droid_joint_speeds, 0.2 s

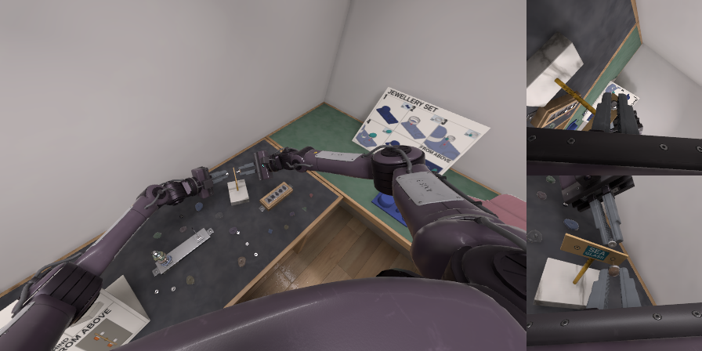R joints 64 32 -103 57 -2 35 -157, 644 -69 976, 32 84 -44, 82 -1 57, 13. L joints 40 22 -54 54 -30 23 -32, 646 9 974, 44 -84 -31, 57 -1 82, 8. Torso joints 899. Base. Head -15 52. Camera 130 -20 1603, 59 -16 -79, -26 -97 0

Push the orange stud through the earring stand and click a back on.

[0.00, 0.01, 0.00, 0.01, 0.00, 0.00, 0.00, 1.00, 0.00, 0.00, 0.00, 0.00, 0.00, 0.00, 0.00, 1.00, 0.000, 0.000, 0.000, 0.00, 0.00, 0.00]
